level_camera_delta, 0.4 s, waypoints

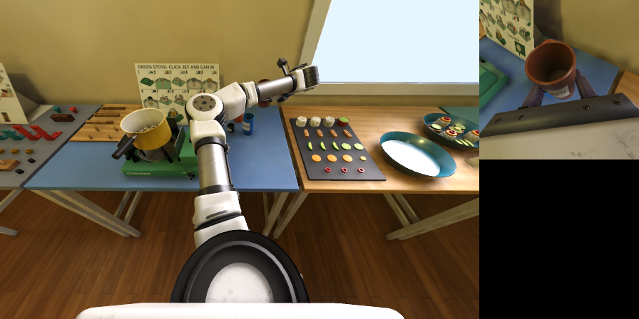R 109 361 674, -50 60 63, 73 -9 67, 55. Base. Head 0 50. Camera 566, 0 77 64, 100 0 0

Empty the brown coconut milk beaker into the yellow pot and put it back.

R413462473504487492493 B500500500
